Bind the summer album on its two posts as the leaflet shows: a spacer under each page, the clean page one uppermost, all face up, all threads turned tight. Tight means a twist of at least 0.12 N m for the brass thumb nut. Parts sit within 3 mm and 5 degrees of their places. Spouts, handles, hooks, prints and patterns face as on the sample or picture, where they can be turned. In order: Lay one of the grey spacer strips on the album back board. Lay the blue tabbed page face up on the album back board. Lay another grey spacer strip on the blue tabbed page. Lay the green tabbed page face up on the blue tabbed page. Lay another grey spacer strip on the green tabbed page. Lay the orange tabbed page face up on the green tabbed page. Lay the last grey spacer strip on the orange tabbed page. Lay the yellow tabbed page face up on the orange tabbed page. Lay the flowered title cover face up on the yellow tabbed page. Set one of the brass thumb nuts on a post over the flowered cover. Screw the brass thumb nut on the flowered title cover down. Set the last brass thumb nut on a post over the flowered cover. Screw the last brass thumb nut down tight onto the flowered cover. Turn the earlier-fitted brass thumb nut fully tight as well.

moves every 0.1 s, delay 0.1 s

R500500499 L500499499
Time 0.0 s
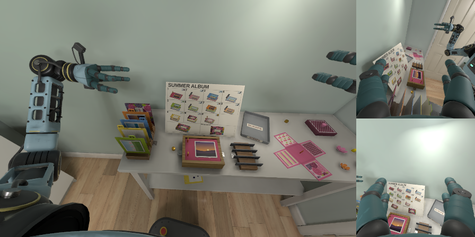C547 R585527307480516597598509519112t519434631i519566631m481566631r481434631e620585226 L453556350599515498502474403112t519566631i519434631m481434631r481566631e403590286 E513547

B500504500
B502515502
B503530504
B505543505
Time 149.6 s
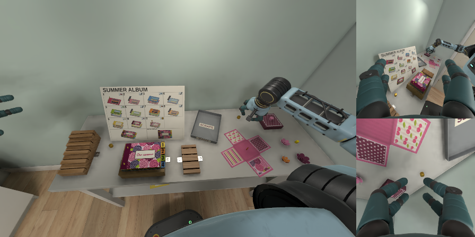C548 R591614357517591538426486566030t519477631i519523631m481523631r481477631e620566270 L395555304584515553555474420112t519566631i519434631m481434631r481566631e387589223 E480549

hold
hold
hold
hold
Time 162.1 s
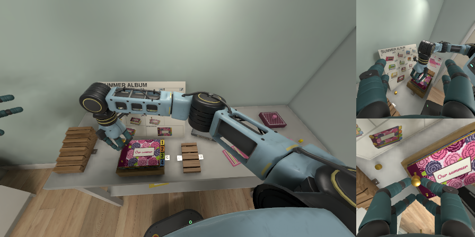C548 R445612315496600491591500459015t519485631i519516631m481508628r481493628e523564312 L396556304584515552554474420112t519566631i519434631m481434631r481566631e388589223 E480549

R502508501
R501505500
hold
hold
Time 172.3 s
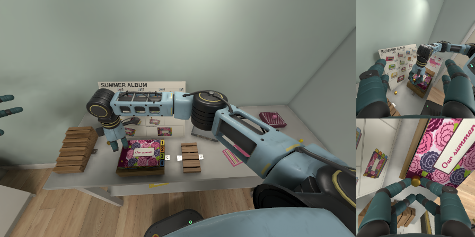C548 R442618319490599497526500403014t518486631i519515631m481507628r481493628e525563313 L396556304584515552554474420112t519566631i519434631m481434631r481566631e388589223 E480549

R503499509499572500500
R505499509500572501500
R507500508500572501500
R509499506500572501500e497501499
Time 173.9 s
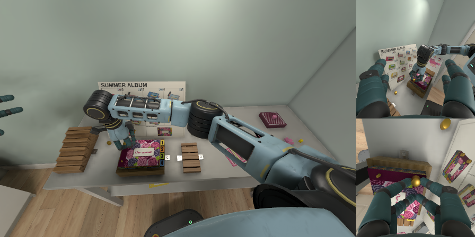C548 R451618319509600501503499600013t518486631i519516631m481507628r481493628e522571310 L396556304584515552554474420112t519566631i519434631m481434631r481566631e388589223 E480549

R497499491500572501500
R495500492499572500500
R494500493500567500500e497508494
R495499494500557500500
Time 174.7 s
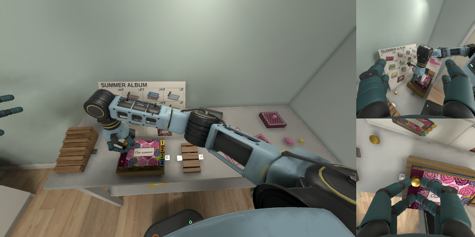C548 R448618315502600491598499522013t518486631i519515631m481507628r481493628e521577306 L396556304584515552554474420112t519566631i519434631m481434631r481566631e388589223 E480549

Rt500502499i500496499m500503501r500497501
hold
Rt500501499i500498499m500501500r500499500
Rt500501500i500499500m500498499r500502499
Rt500498500i500502500m500500499r500500499
Rt500496500i500504500m500503500r500497500
Rt500494500i500507500m500509501r500491501
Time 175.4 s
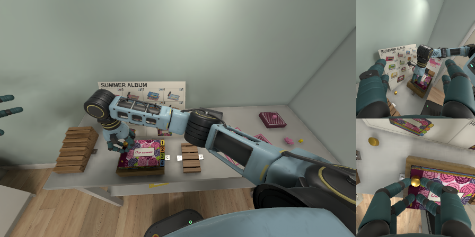C548 R448618315503600491598499521017t518484631i519517631m481509628r481492628e521577307 L396556304584515552554474420112t519566631i519434631m481434631r481566631e388589223 E480549

Ri500505500m500510502r500490502
Ri500502500m500508502r500491502
Rm500506501
R502500500500492501500m500504501r500496501
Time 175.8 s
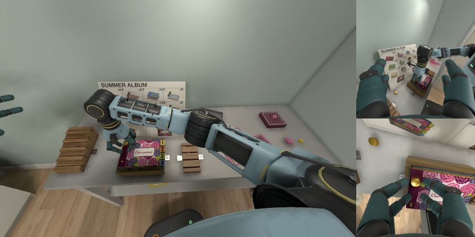C548 R448618315503600491598499521027t518478631i519522631m481518630r481482630e521577307 L396556304584515552554474420112t519566631i519434631m481434631r481566631e388589223 E480549

R504500500500478500500
R506499502500460500500
R508499504500444500500
R508499506500434500500
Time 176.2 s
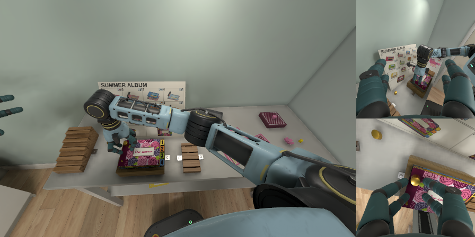C548 R448618316504600492591499542027t518478631i519522631m481521631r481479631e521576307 L396556304584515552554474420112t519566631i519434631m481434631r481566631e388589223 E480549

R508500507500429500500e502487507
R506499509500427500500e502485507
R504499510500427500500
R502499510500427500500
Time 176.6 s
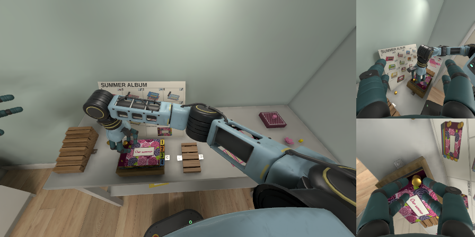C548 R451618319509600499521499598027t518478631i519522631m481521631r481479631e522571310 L396556304584515552554474420112t519566631i519434631m481434631r481566631e388589223 E480549

R500499509501427500500
R497499508501427500500
R495499508501427500500e501489504
R493500506500427499500e501489503
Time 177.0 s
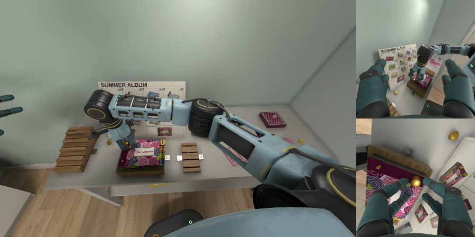C548 R450618322507600506447498585027t518478631i519522631m481521631r481479631e523569311 L396556304584515552554474420112t519566631i519434631m481434631r481566631e388589223 E480549

R492499505500427499500e502489503
R492499502500427500500
R491499500501427500500
R491499498500427500500
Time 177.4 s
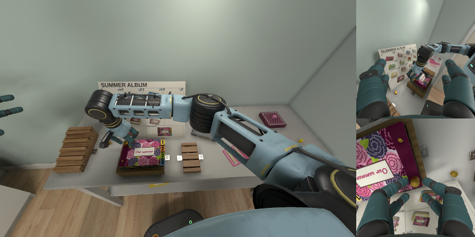C548 R447618324500600510401499514027t518478631i519522631m481521631r481479631e524565312 L396556304584515552554474420112t519566631i519434631m481434631r481566631e388589223 E480549

R492499496501427500500
R493499494500427500500
R495499492501427500500e499496501
R496499490500427500500e499496500
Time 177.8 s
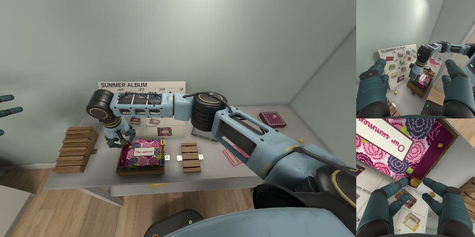C548 R443618323492600506434499425027t518478631i519522631m481521631r481479631e525564313 L396556304584515552554474420112t519566631i519434631m481434631r481566631e388589223 E480549

R498499489501427500500e498495500
R500499489500432500500
R502500491500441500500
R503500494500458500500t500504500i500495500m500495500r500504500
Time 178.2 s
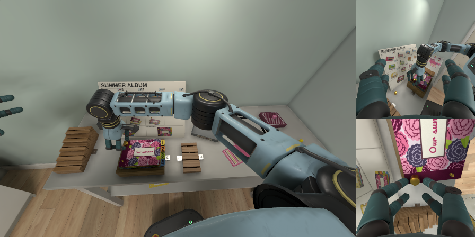C548 R442618319490600500503500400027t518478631i519522631m481521631r481479631e524563313 L396556304584515552554474420112t519566631i519434631m481434631r481566631e388589223 E480549

R502500496500477500500
Rt500504500r500504500
R501499499500498500500t500504500i500495500m500495500r500504500
Rt500502500i500498500m500499500r500502500
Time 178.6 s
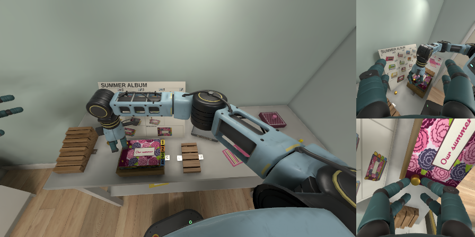C548 R443618318491600496540500408018t518483631i519517631m481517631r481483631e524563313 L396556304584515552554474420112t519566631i519434631m481434631r481566631e388589223 E480549

Rt500503499i500495499m500495499r500505499
Rt500503499i500494498m500494498r500505498
Rt500502499i500496498m500497499r500503499
R501499500500508500500t500503499i500495498m500498499r500502499
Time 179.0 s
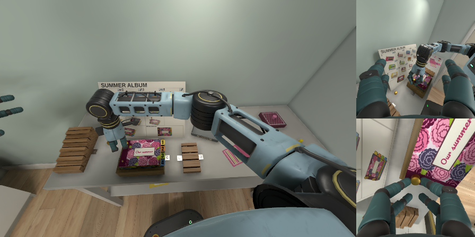C548 R442618318491600496540500408015t518484631i519515631m481512630r481487630e524563313 L396556304584515552554474420112t519566631i519434631m481434631r481566631e388589223 E480549

R501499502500522500500r500501500
R501499505500540500500
R502499508500556500500e502498501
R503499509500566501500t501504499i500495499m500498500r500501500e500499501
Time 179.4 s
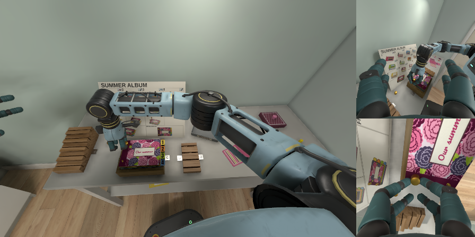C548 R442618319490600498511499401015t518484631i519515631m481511629r481488629e524563313 L396556304584515552554474420112t519566631i519434631m481434631r481566631e388589223 E480549

R505499509500571501500t501505499i500494498r500502499
R506499508500573500500i500492498m500497499r500503499
R508499507500573500500i500491497m500497499r500504499
R509499505500573500500t500506498i500490497m500496499r500504499
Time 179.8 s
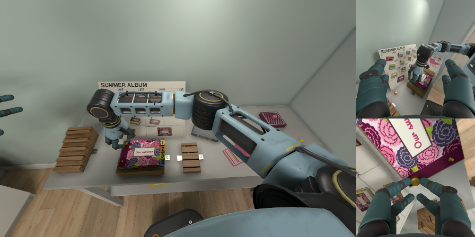C548 R443618322491599505442499419014t519485631i519515631m481509629r481490629e525563313 L396556304584515552554474420112t519566631i519434631m481434631r481566631e388589223 E480549

R511499503500573501500m500497499e497503498
R512499501500573501500e497502498
R512499499500573501500e497502498
R511499497499573500500
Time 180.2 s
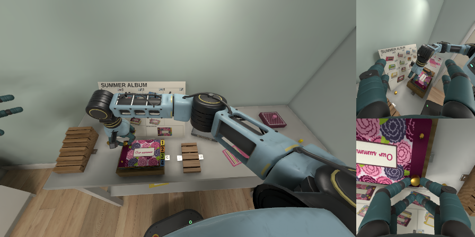C548 R447618324499599510400499503014t519485631i519515631m481507628r481492628e524565312 L396556304584515552554474420112t519566631i519434631m481434631r481566631e388589223 E480549

R510499494499573500500
R509499492500573500500
R508500491500573500500
R506500490500573500500
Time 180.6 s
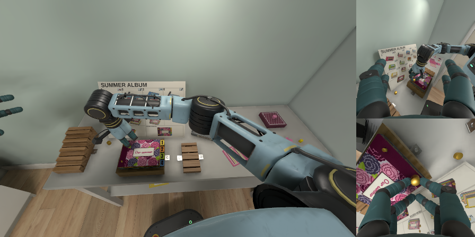C548 R450618322507600507439499579013t519485631i519515631m481507628r481492628e523568311 L396556304584515552554474420112t519566631i519434631m481434631r481566631e388589223 E480549

R504499489500573501500e496507496
R501499489500573501500
R499499489500573501500
R497499490500573500500
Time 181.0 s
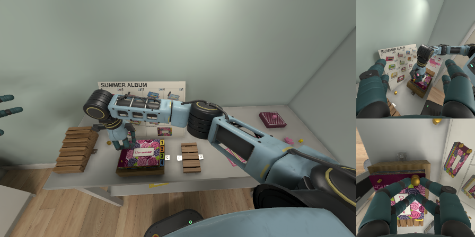C548 R451618319509600499521499598013t518485631i519514631m481507628r481492628e522571309 L396556304584515552554474420112t519566631i519434631m481434631r481566631e388589223 E480549

R495499491500573500500
R494499493500568500500
R494500494500559501500e498508495
R496499496500542501500
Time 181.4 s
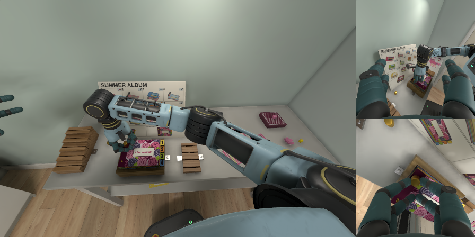C548 R449618316506600493582499557013t518485631i519515631m481507628r481492628e521575307 L396556304584515552554474420112t519566631i519434631m481434631r481566631e388589223 E480549

R498499498500524500500
R500499499t500504498i501494497m500502500r500498500
Rt500502499i501496498m500504501r500496501
Ri501495498
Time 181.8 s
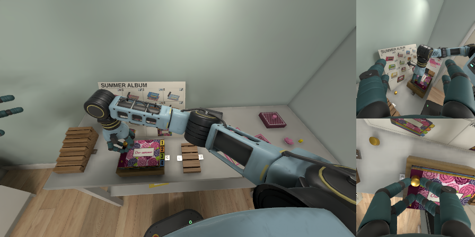C548 R448618315503600491598499522014t518485631i519515631m481508629r481492628e521576307 L396556304584515552554474420112t519566631i519434631m481434631r481566631e388589223 E480549

Rt500503499i501494498m500501500r500499500
Rt500502500i500497499
Rt500501500i500499500m500499500r500501500
Rt500498500i500502500m500501500r500499500
Rt500496500i500504500m500504500r500496500
Rt500494500i500506500m500508501r500493501
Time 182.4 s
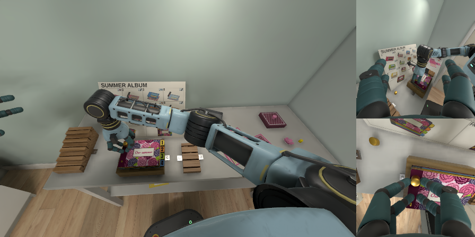C548 R448618315503600491598499522019t518482631i519517631m481510629r481489629e521576307 L396556304584515552554474420112t519566631i519434631m481434631r481566631e388589223 E480549

Rt500496500m500509501r500492501
Ri500503500m500508502r500493502
Ri500501500r500495501
R501498499m500503501
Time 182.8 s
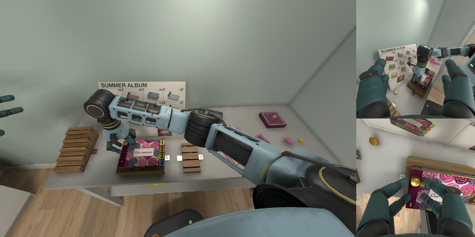C548 R448618315503600491598499522027t518478631i519522631m481519631r481481630e521576307 L396556304584515552554474420112t519566631i519434631m481434631r481566631e388589223 E480549

R501495499
R502491499r500499501
R502486499m500501500
R502487500
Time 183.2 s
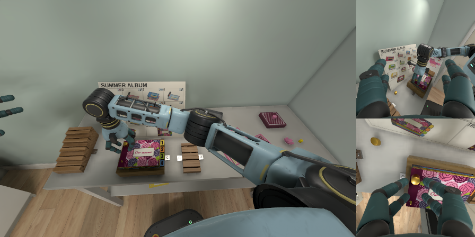C548 R448616315502600491598499522027t518478631i519522631m481521631r481479631e521575307 L396556304584515552554474420112t519566631i519434631m481434631r481566631e388589223 E480549

R501491500
hold
hold
hold
R506494499498495504500 L506508502495500499500t500494500i500506500m500506500r500494500
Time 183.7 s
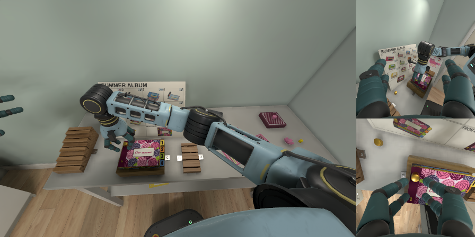C548 R448614315503600491598499522027t518478631i519522631m481521631r481479631e520575307 L396556304584515552554474420112t519566631i519434631m481434631r481566631e388589223 E480549

R510488500496490508500 L511517505489501498500t500488500i500512500m500512500r500488500
R515484500494485513500 L515525508483501498500t500488500i500512500m500512500r500488500
R517484501494482516500t500505500i500495500m500495500r500506500 L516527509479501498500t500489500i500511500m500511500r500489500
R519486500494479520500 L516528508476501498500t500489500i500511500m500511500r500489500
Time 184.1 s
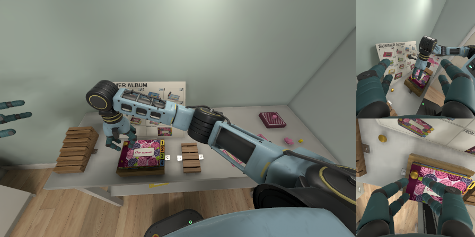C548 R450610315494599487594510533027t518479631i519522631m481521631r481479631e528577310 L399562306585520549553462424092t519554631i519445631m481445631r481555631e389589223 E480549

R521489499496477523500t500505500i500495500m500495500r500506500 L515527508474500499500t500489500i500511500m500511500r500489500
R524493497498475525500t500505500i500495500m500495500r500506500 L516527508471499500500t500489500i500511500m500511500r500489500
R526497497501475527500t500505500i500495500m500495500r500506500 L516527509469498502500t500489500i500511500m500511500r500489500
R527499496505476528500t500505500i500495500m500495500r500506500 L516527509468497504500t500489500i500511500m500511500r500489500
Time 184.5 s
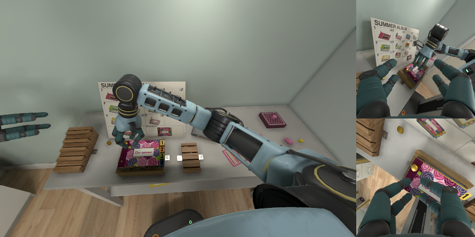C548 R457606315472593479574536557014t518485631i519515631m481515631r481486632e544585312 L404572308585533541552440440067t519540631i519458631m481458631r481542631e387587224 E480549

R526500496509478529500t500505500i500495500m500495500r500506500 L515526509467496506500t500488500i500511500m500511500r500489500
R526501495513479528500t500505500i500495500m500495500r500506500e558520488 L515526509467495508500t500488500i500512500m500512500r500488500
R526501495517481527500t500505500i500495500m500495500r500505500 L516526509467493511500t500494500i500512500m500512500r500488500
R525502495521482524500t500505500i500495500m500495500 L516527509468491513500t500495500i500506500m500506500r500494500
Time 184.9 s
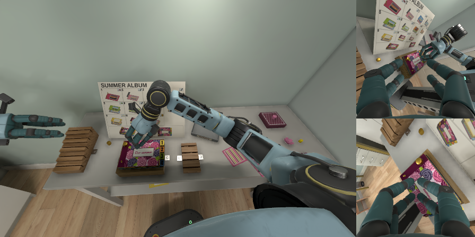C548 R465606313447582478542547578002t518492631i519510631m481509631r481493632e564593308 L409582312581553527559425470039t519526631i519471632m481471632r481529632e386582230 E480549

R524502495523484522500t500501500i500498500m500498500r500503499 L515526510470490516500t500498499i500502499m500502499r500498499
R521505495524485518500t500504498i500493497m500493497r500509496 L514526510472488518500t500494498i500507498m500507498r500494498
R518508495525487515500t500508496i500487494m500487494r500514493 L513526511473487520500t500499500i500503500m500503500r500497500e503485525
R513511497524489512500t500511494i500483491m500483491r500518490 L513527512476486521500e504486525
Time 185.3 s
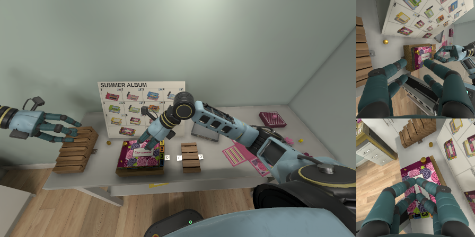C548 R471606312432572487517533593000t518494631i519507631m481508631r481495632e577595302 L413591315568572514572431500030t519522631i519476631m481476631r481524631e386579236 E480549

R509512497522490510500t500505498i500492496m500492496r500508496 L512527513478485522500e507488526
R505513498518492507500t500502499i500496498m500495498r500505498 L511528513482485523500e508489525
R502513498515494505500m500496498r500504498 L510527514485485523500e509488525
R501513499509496503500 L509528514488485523500e511492524
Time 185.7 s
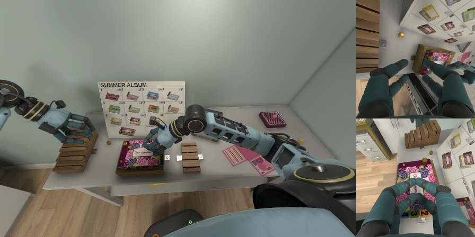C548 R474611312424565498502506600000t518495630i519507631m481507631r481495631e588595295 L416603319543590500585460533028t519522631i519478631m481478631r481522631e389574247 E480549

R500512499t500502499 L508528514490486522500
R500508499 L508528514493487521500
Ri500496498 L507527513495488519500
R501501499m500496498 L506527510497490515500
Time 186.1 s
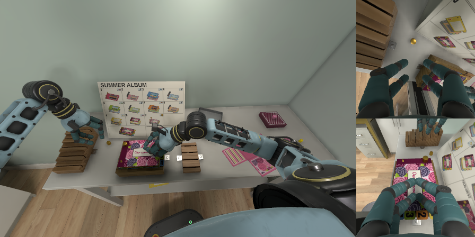C548 R474614312423564499499500600000t518494631i519507631m481508631r481495631e589596293 L418613324518598494585487551028t519522631i519478631m481478631r481522631e394573255 E480549

L504527508498493512500
L503527505499496507500
Rr500504498 L502526503
L500525502
